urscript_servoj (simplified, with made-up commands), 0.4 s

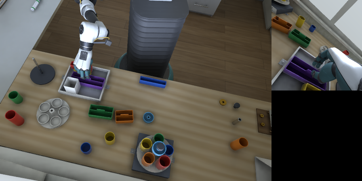R joints -7 46 120 20 -68 40, 441 -405 852, 9 -3 -100, 96 -27 10, 13, tips 15 33 124, 24 61 126, 6 61 125, -10 41 66, -22 39 60. Torso joints 314. Base. Camera 999 -265 1737, -46 10 -88, 6 99 8
servoj([-0.1180, 0.8099, 2.1017, 0.3412, -1.1795, 0.7067])
rq_move(220)
set_thumb([0.015, 0.033, 0.124])
set_index([0.024, 0.061, 0.126])
set_middle([0.006, 0.061, 0.125])
set_ring([-0.010, 0.041, 0.066])
set_little([-0.022, 0.039, 0.060])
set_torso([0.314])
set_base([0.000, 0.000, 0.0000])

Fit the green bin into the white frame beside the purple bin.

servoj([0.0999, 0.6654, 1.9693, 0.4397, -1.2483, 0.5652])
rq_move(209)
set_thumb([0.015, 0.031, 0.124])
set_index([0.024, 0.063, 0.125])
set_middle([0.006, 0.063, 0.125])
set_ring([-0.010, 0.040, 0.066])
set_little([-0.021, 0.039, 0.059])
set_base([0.000, 0.000, -0.0001])
